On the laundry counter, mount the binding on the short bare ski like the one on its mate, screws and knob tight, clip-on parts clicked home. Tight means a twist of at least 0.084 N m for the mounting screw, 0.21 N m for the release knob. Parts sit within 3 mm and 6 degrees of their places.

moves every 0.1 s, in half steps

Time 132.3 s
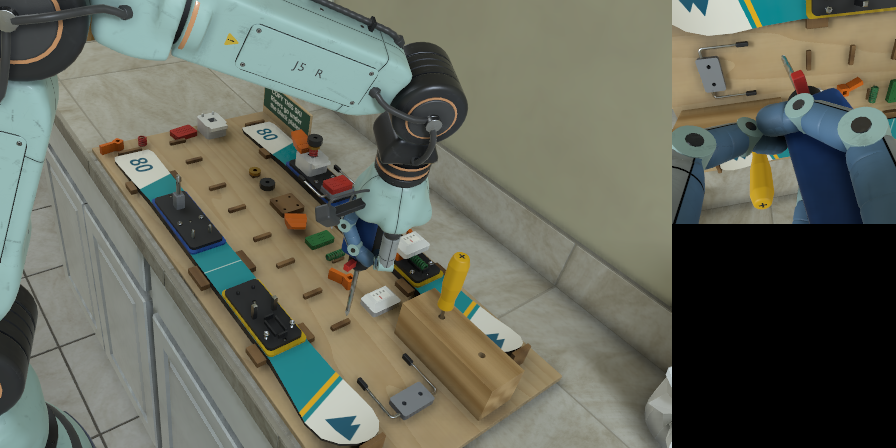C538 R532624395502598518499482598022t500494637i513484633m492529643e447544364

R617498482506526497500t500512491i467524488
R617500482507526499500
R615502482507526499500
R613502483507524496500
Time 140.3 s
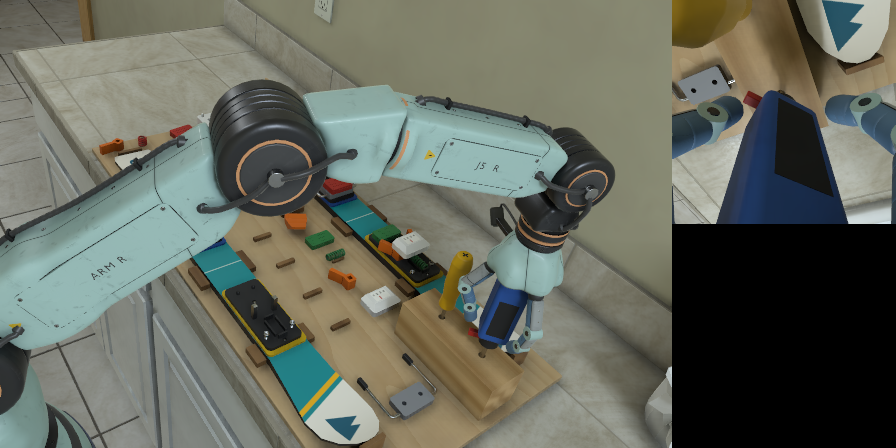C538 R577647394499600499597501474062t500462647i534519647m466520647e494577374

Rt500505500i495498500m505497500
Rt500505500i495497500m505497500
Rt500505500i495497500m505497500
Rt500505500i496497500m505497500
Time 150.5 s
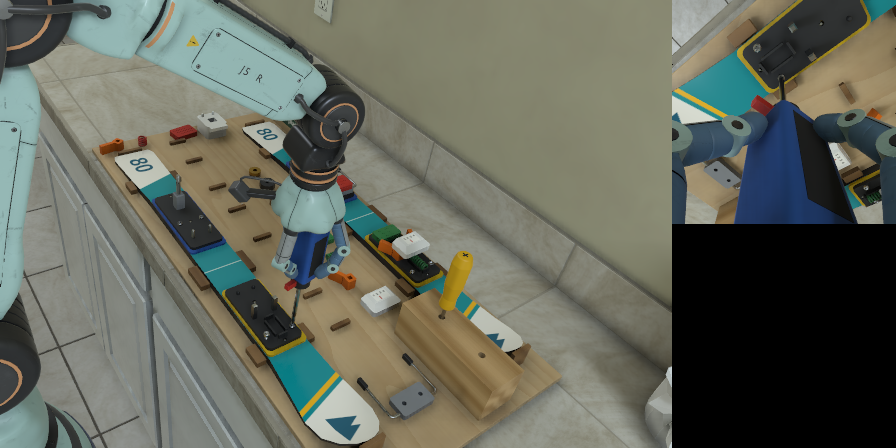C538 R506643408499600503548498587036t500480642i520519645m471505644e441543366

R500492500501482499500t500530481i458467455m554488459
R500496500500496497500m555489459
R500494500499510499500
R499492499500504500500i457467454m555489458
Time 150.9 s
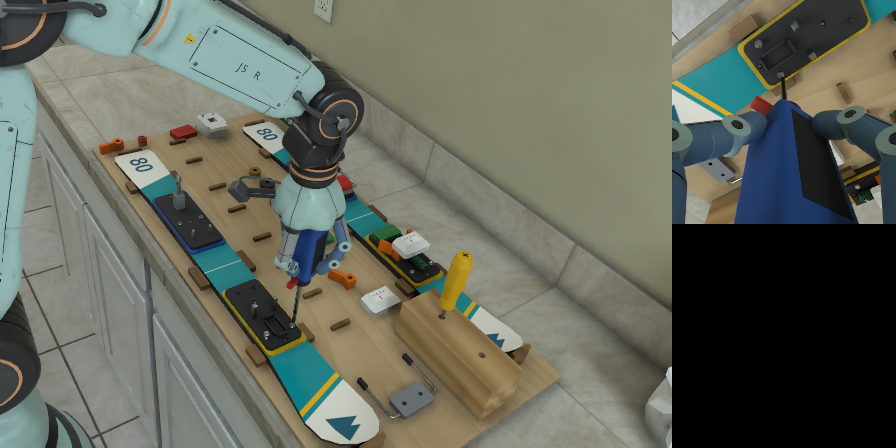C538 R506642408500600503545497589035t500479643i521517645m472507645e440543365

R500492500
R500494500500518500500
R500496500500540500500t500529481i454470454m553487458
R500496500500532500500t500529482i449474452m549484459
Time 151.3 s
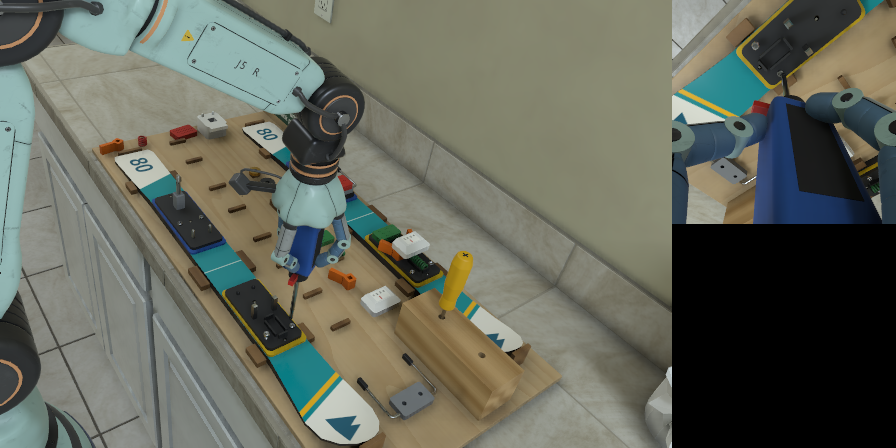C538 R506641408501600503557497582033t500483641i530503644m482518645e439542365

R500498500500512500500t500525484i446485456m544475459
Rt500521486i447497462m539467458
Rt500519487i448503465m535461456
R501494499i447505464m535460455
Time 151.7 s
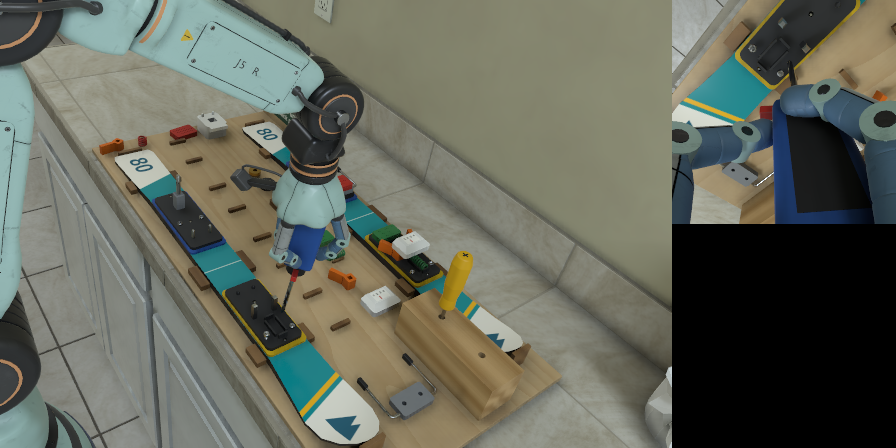C538 R506641408501600503562497579030t500487640i527491640m489525644e439542365

R510470496500502500500i446507464m535460454
R524446493500504497500t501519487i445508463m535459452
R555436485499508496500t501519487i444509462m534458451
R588436475499510496500t501519488i444509463m534458450
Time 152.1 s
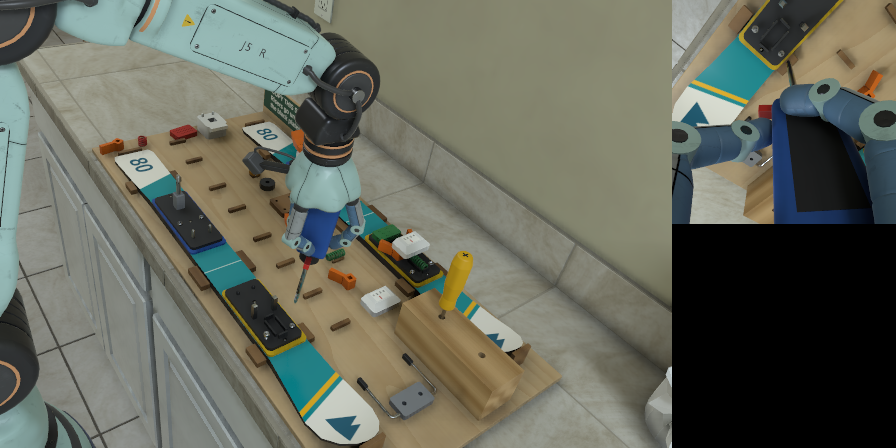C538 R513632407503600503564496577030t500486640i528490640m488523644e440542365

R609450471500512494500t502520487m534458450
R616464469500514494500t502520486m534458450
R615478468499516493500t502521486i444510463m534458450
R618488465500516492500t502522485m534458450
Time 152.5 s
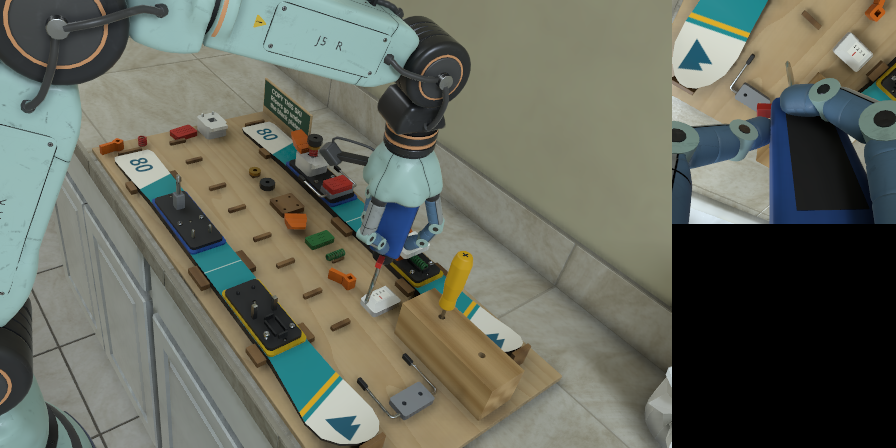C538 R537623400506600502572494570030t500485641i528491640m486520645e453547368

R620496465500516492500t502523485i444510464m534458450
R619502467500514492500t502523484
R620508468500512492500t502524484m534459450
R610516469501512493500t502524484m534459451
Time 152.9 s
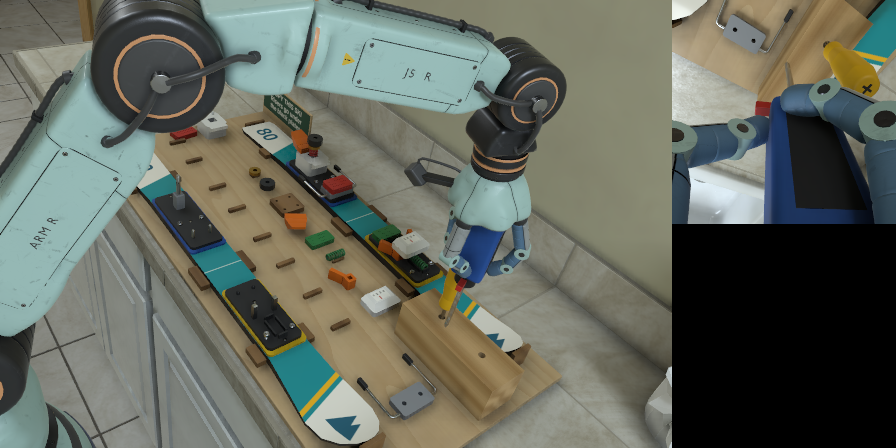C538 R563623393511599501578491562030t500483641i528491640m483517645e473557370

R579528478500508494500t502525483
R544536487500504494500t502525483
R516524496t502526483m541469453
R503508500t502521486i454486458m547492465
